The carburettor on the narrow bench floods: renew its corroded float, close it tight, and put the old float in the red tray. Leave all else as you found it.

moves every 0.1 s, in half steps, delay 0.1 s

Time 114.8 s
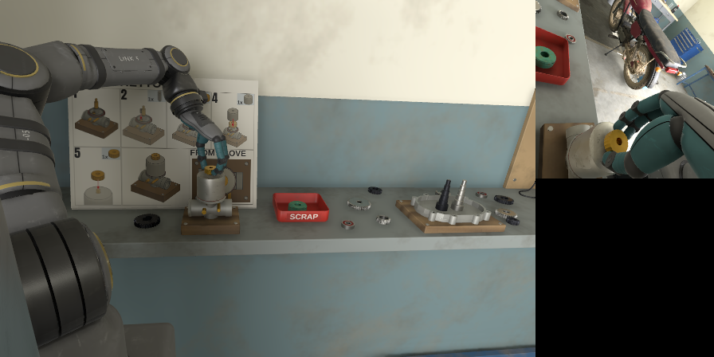C522 R479560419500600500578500437025t513521604i521558606m505558605e424516360

R502500499500370500500m500501500
R502500499500370500500t500499500
R501500502500370500500i499500500
R501500502500370500500
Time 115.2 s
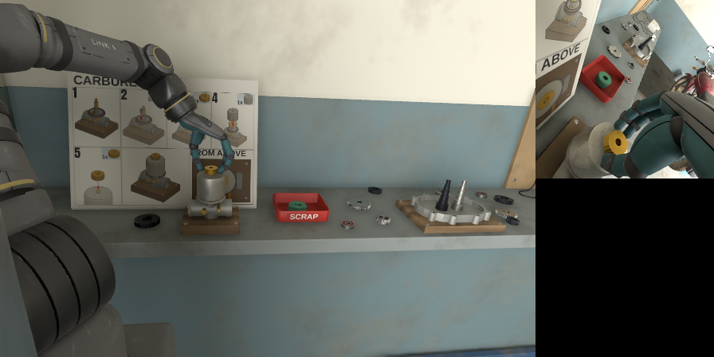C522 R479560419500600500599500514030t513518604i521561606m505561605e423502341

R500502503500372500500
R501506502500374500500
R500508503500378500500
R500508503500382500500
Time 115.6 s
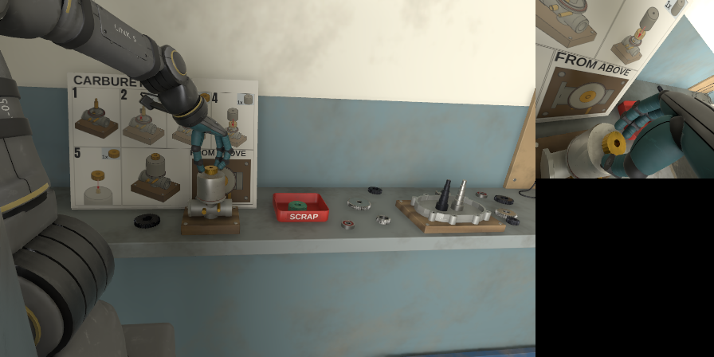C522 R479559419500600500570500571030t513518604i520561606m505561605e442490325

R501504502502384499500
R504500502502384499500
R504498502502380499500
R502496503503376500500
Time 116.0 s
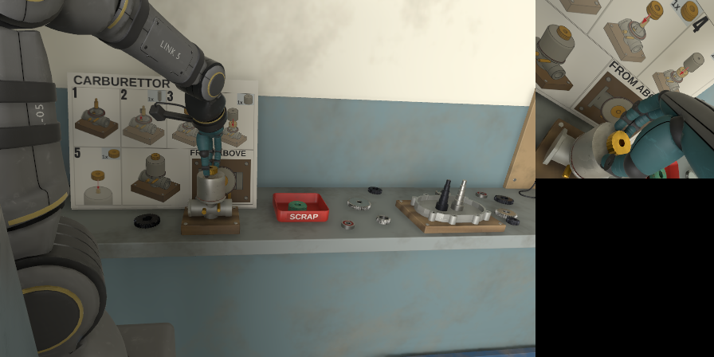C522 R479561418499600499511501599030t513518604i520561606m505561605e455489323

R501498502503372500500
R501498502503370500500
R503500500503388500500
R503500500501428502500
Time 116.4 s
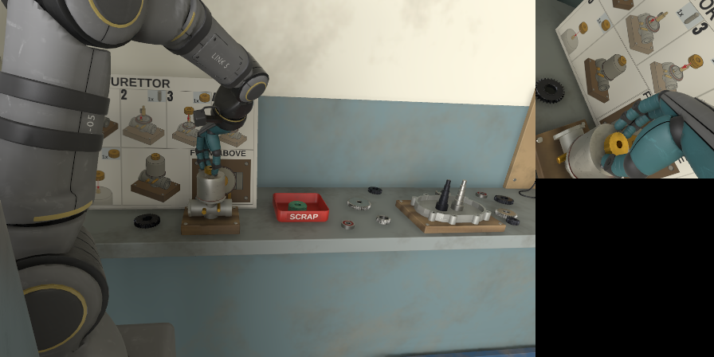C522 R479560419500600500437501577030t513518604i520561606m505561605e469491331

R503500500500466500500
R500500500
hold
hold
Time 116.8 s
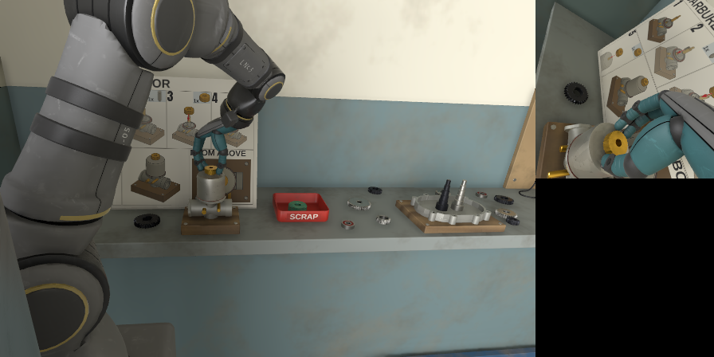C522 R479560419500600500416500554030t513518604i520561606m505561605e476495337

R500500500500502500500t500505500i500494500m500495500
R501500502500504500500t500510500i500489500m500490500
R501500502500508500500t500504499i500497499m500498499
R500500503500512500500t501512497i499496498m500497498
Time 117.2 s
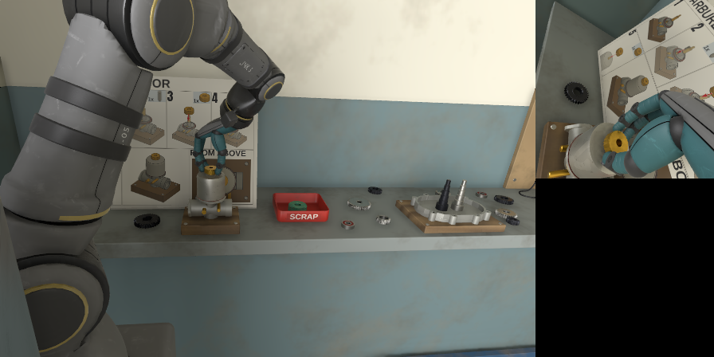C522 R479560419500600500416500555022t513521605i520555606m505555606e476494336

R498500501500526500500t502523491i498491496m500493496
R498500501500542500500t503530488i498487495m499489495
R497500502500572500500t504528488
R497500502500598500500t505529488i498485495m499487495
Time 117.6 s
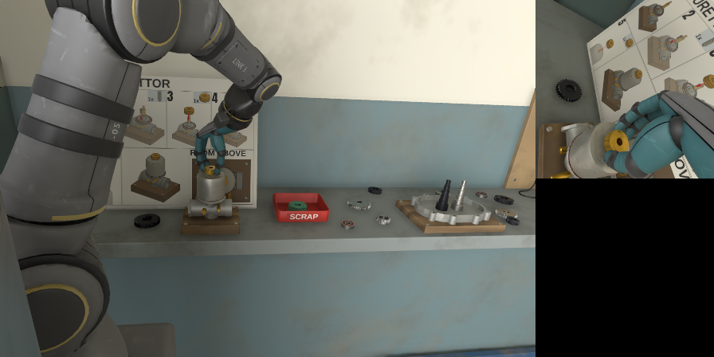C522 R480561419500600500426500567019t512523604i519555605m505555604e473493334

R497500502500618500500
R498500501500624500500m500488496
R498500501500620500500t505530487
R498500501502612499500
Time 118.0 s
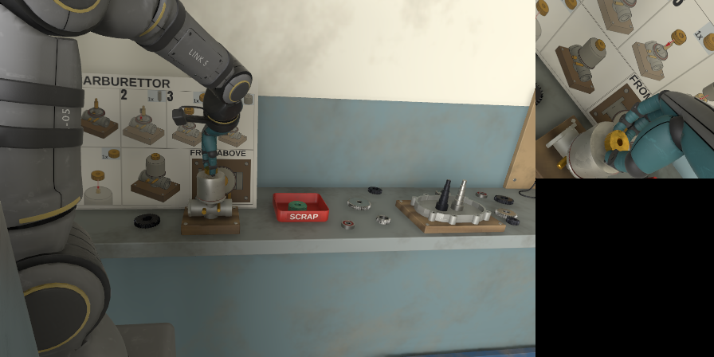C522 R480561418500600499481501598019t512523604i519555605m504554604e460489326

R498500501502606499500
R498500501502602499500
R498500501502602499500
R497502502499606498500
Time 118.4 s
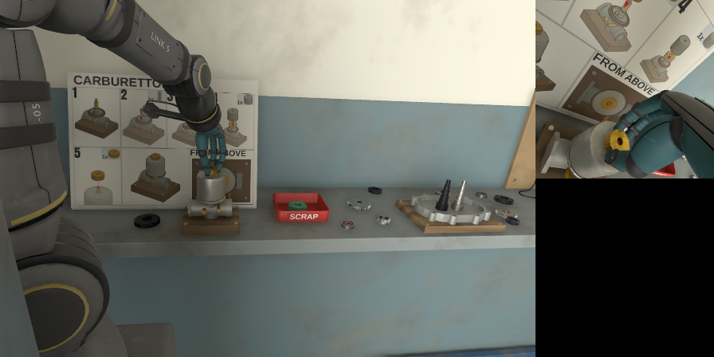C522 R479561418500600499540501592019t512524604i519556605m504555605e452489322

R498500504500612497500
R499498506503618498500e602514563
R502498506505622497500t506527488i498483494m501487494
R503498505505608497500
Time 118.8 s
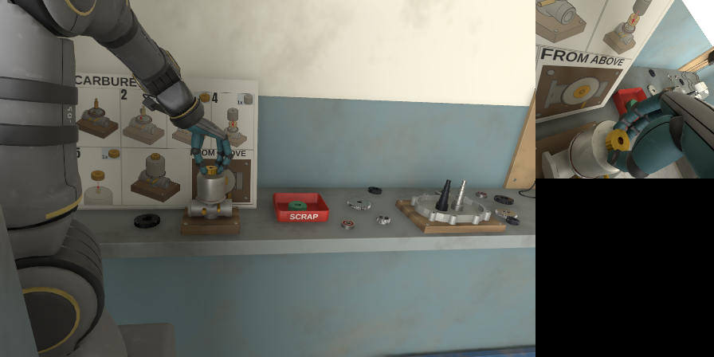C522 R479561418499600498586502551018t509525603i520556605m504555605e458489327

R502498503502588496500
R503498500499568498500t510525490i497488496
R503498500499556498500t512528488i497487495m499485493
R502498499499544498500t513528488
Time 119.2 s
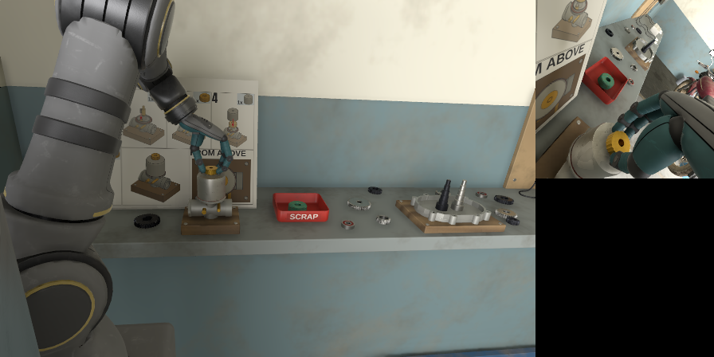C522 R479561419500600501600500508017t506525603i521553605m505556605e471494340

R502498499499534498500t514528488
R502498499500524500500
R502500499500520500500
R502500499500498500500
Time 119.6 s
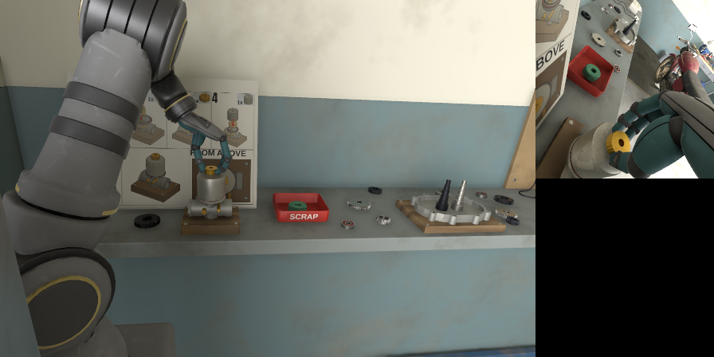C522 R479561419501600500599500485017t507525603i521553605m504556605e472497346

Rt515529487
hold
hold
hold
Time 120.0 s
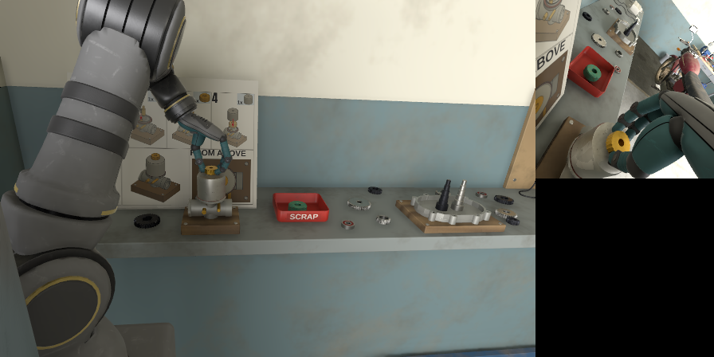C522 R479561419501600500599499488017t508525603i521553604m504556605e472497346

R502498499t512523492i497490497m501489496
R503496498500498503500t504508498i499496499m500496499
R503496498500480503500t499500500i500501500m499500500
R502498496500458503500t499499500i500501500m499501500
R500498497500434500500t500499500i500502500m500502500
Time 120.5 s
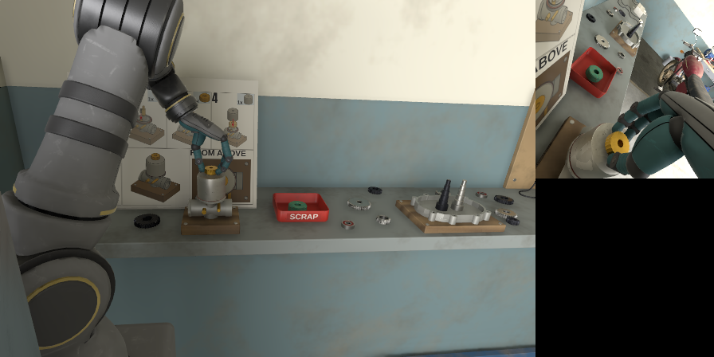C522 R479561419500600500600500493021t508522604i521554605m504556605e472497345

R500498497500424500500t500499500i500502500m500503500
R500498500500440500500t501496500i500505500m500505500
Rt503496500m501503500
Rt504497500
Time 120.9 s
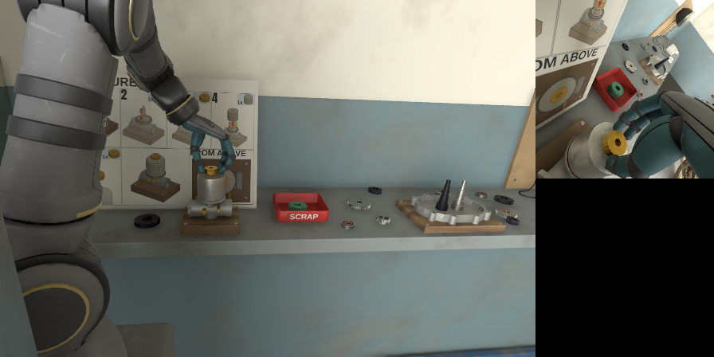C522 R479560418500600500596500529028t508519604i521558605m504560605e467492334

R501500502500496500500t503499500i499502500
Rm501500500
hold
Rt501500500
Rt501505500i500495500m500495500
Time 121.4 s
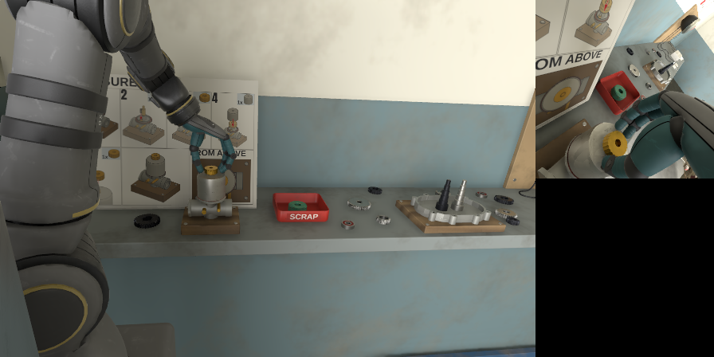C522 R480560419500600500595500532031t512517604i520561605m505561605e465491333

R500500500500502500500t501511500i500490500m500489500
R500500500500504500500t500511500i500489500m500489500
R501500502500506500500t500501500i500501500m500501500
R500502503500506500500t501513496i499497498m500497497e513504508
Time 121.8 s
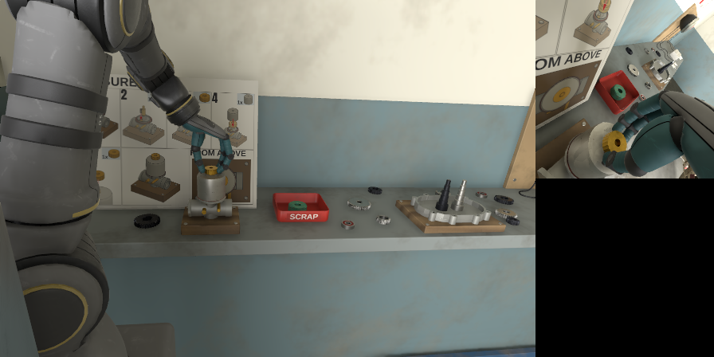C522 R480560418500600500595500532021t513521605i520555606m505555606e466491333

R500502503500508500500t503525490i498492496m499491494e514506510
R501502502500516500500t504529487i498488495m499487493e519508516
R501500502500530500500t503527489
R502500503500542500500t503529488i498485495m500485494
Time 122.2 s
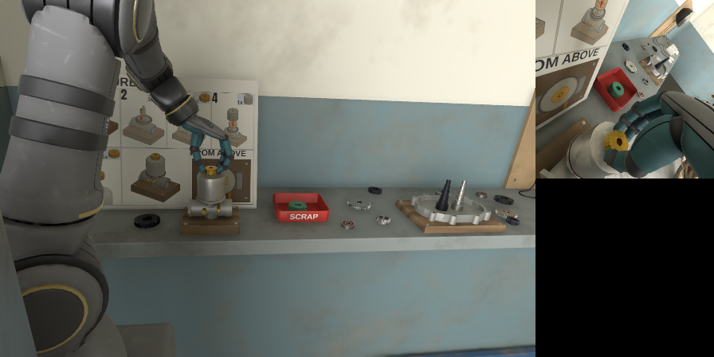C522 R479560419500600500597500525019t513524604i520555604m504555604e467492335

R502500503500548500500
R501500502500550500500i498486496
R501500502500550500500
R501500502500550500500
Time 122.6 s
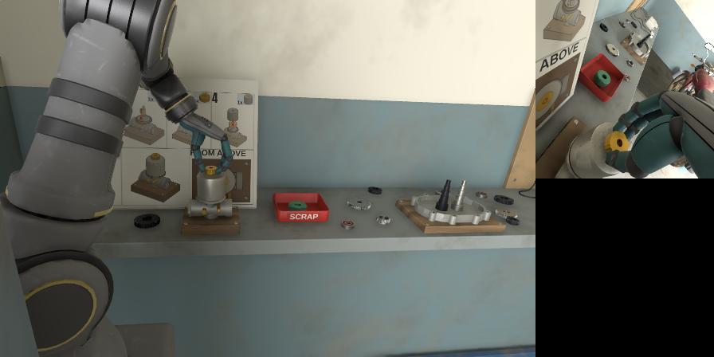C522 R479560419499600500600501502019t510524604i520554604m505555605e471495341

R503500500500550500500t507529487
R500500500499550498500
R502500499499550498500
R502500499500550500500e510528542
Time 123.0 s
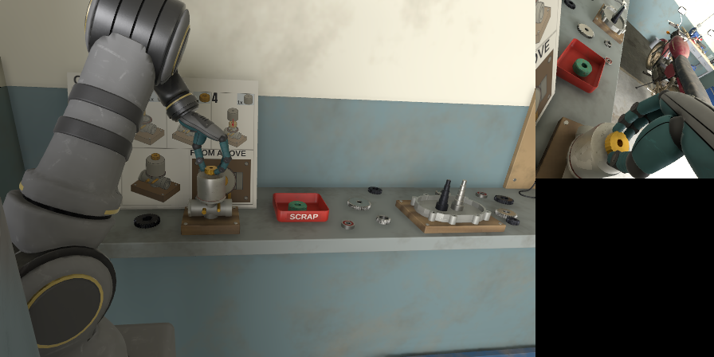C522 R479560419500600500596500470018t509524604i520554605m505556605e472499348

R502500499500550500500
R502500499500546500500t511529487m499484493
R500500500500536500500
R499500498498526501500
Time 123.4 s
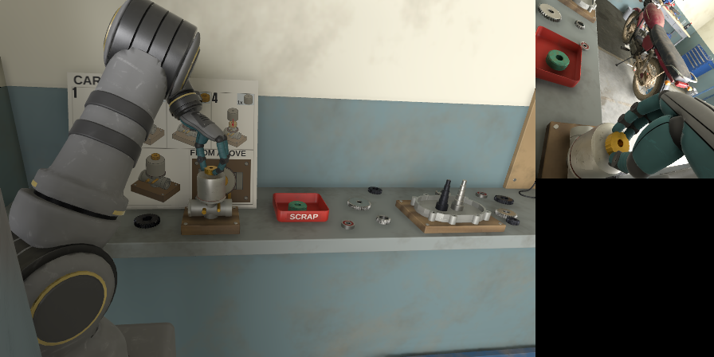C522 R480560419500600500584500446018t507524603i520553605m505556605e474503355

R499500498498520501500e491506511
R502500499500518500500t513529487i497487495
R499498498500518500500
R500498497500518500500e489502508
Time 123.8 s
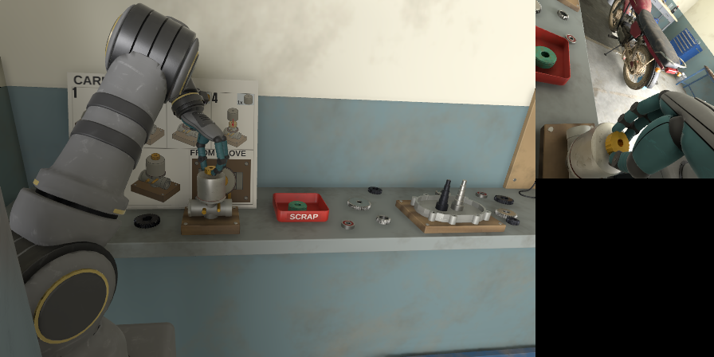C522 R480561419500600500578500437017t507525603i520553605m504556605e473505357

R499500498500518500500t515529487
R499500498500518500500
R499500498501518502500e489504508
R500500500501518502500
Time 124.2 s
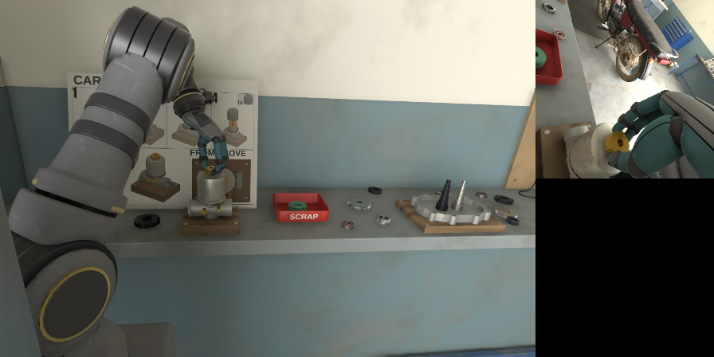C522 R480561419500600500572500430018t508524603i520554605m504555605e471505359

R499498498500518500500
R500500500500494500500t516530486i497486495e504500499
hold
R500500500500490500500
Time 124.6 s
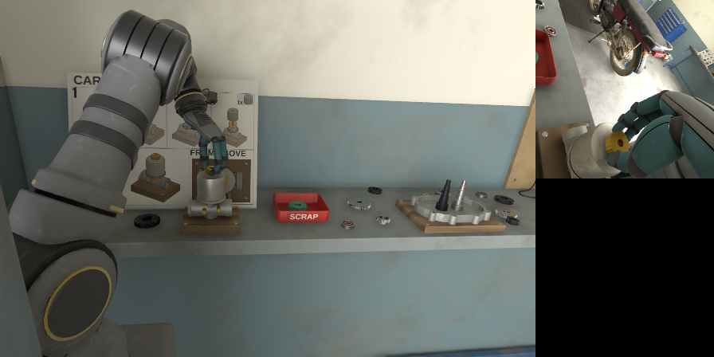C522 R480561419500600500568500427018t509524604i520554605m504556605e470506360

hold
R500500500
Rt508516495i498493498m500492497
R500498500t499500500i500499500m500499500
R500496500500498500500t500499500i500501500m500501500e489492495
R500492500500490500500t501499500i500502500m500501500e486486490
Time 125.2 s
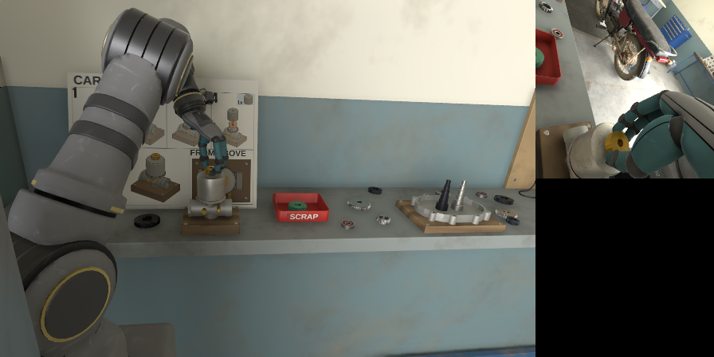C522 R480560419500600500570500429020t510523604i520554605m504556605e471506359

R499480498500478500500t502499500i500502500m500502500e485480481
R500462497500468500500t501498500i500502500m500502500
R501438492500460500500t501491500i500509500m500508500
R503418483501458502500t502487500i500514500m501513500
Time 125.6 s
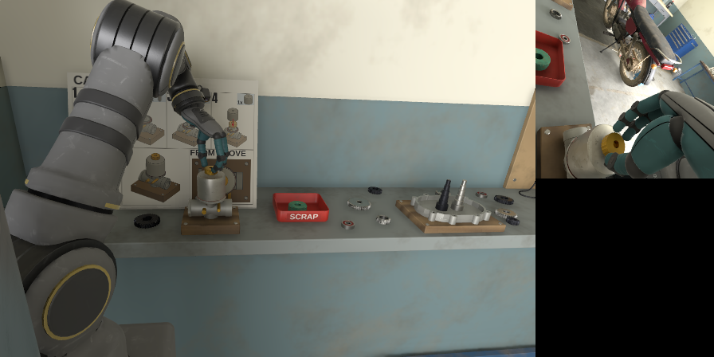C522 R480558419500600500577500436024t510521604i521557605m504559605e469503357

R504408471501458502500t502484500i499517500m501516500
R507406454500458500500i499511500m501510500
R507418447500460500500
R506438449499464498500
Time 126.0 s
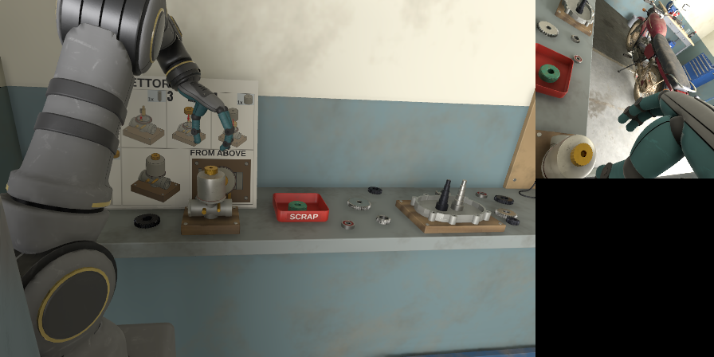C522 R480544415500600500590500456056t512506604i520574605m505574606e466496346

R505460462500474500500
R502480479
R501492492498494501500
hold
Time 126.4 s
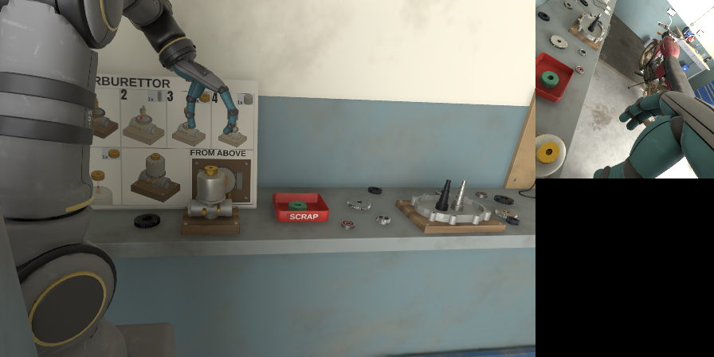C522 R481536408500600500596500472060t512503604i520575605m505575606e461491334

hold
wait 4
R502500503
hold
hold
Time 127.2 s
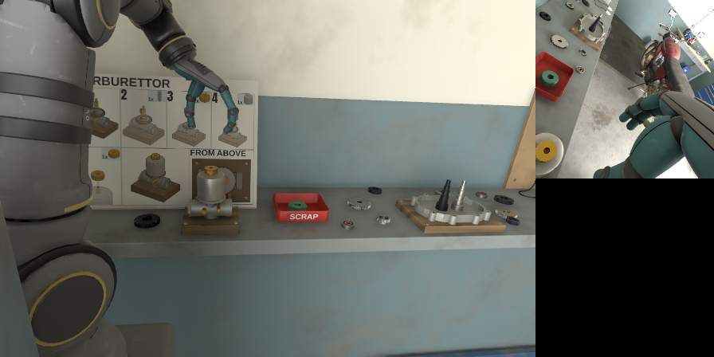C522 R481535407500600500596500473060t512503604i520575605m505575606e461491334

hold
R502498499
hold
hold
hold
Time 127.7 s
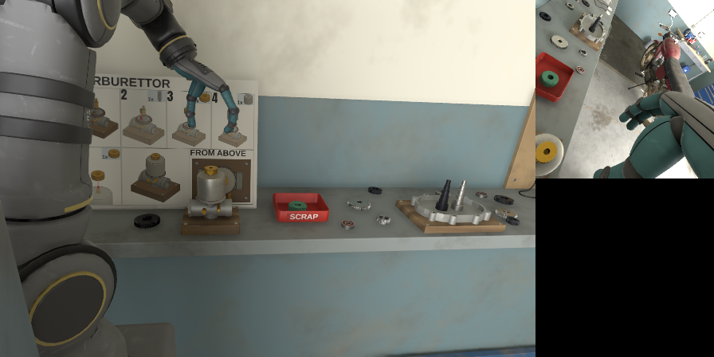C522 R481535407500600500596500473060t512503604i520575605m505575606e461491334

hold
hold
hold
hold
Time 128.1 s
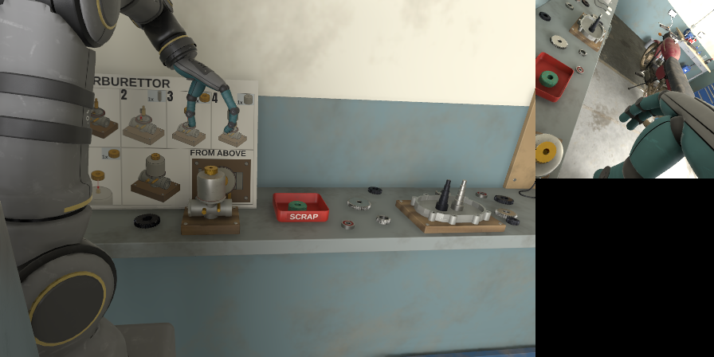C522 R481535407500600500596500473060t512503604i520575605m505575606e461491334

hold
hold
hold
hold
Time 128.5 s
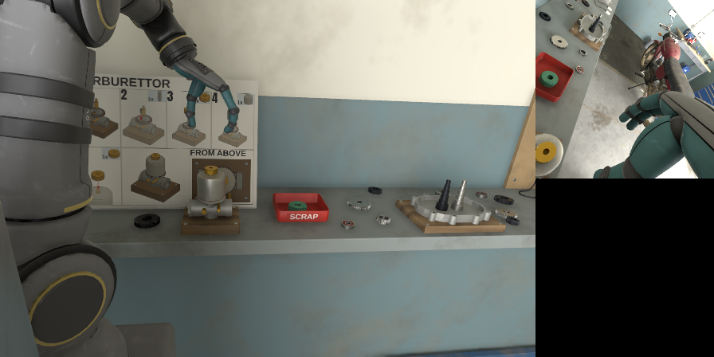C522 R481535407500600500596500473060t512503604i520575605m505575606e461491334

done
